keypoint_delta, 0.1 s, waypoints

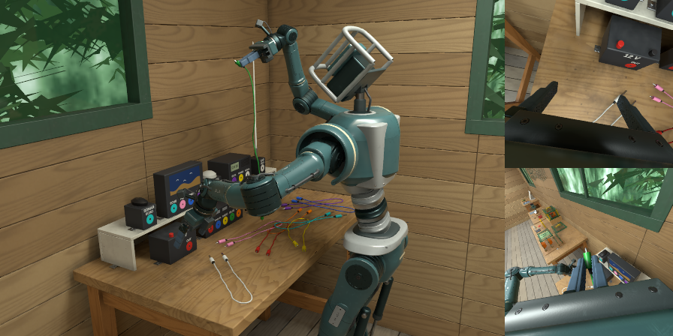R -38 58 1643, -79 45 -41, -46 0 89, 13. L -219 594 1368, -41 87 28, 55 -1 84, 110. Base. Camera 1559, -1 26 97, 100 3 0

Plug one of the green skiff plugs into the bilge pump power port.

R501500499494500512505500490 L500500500 B500500500
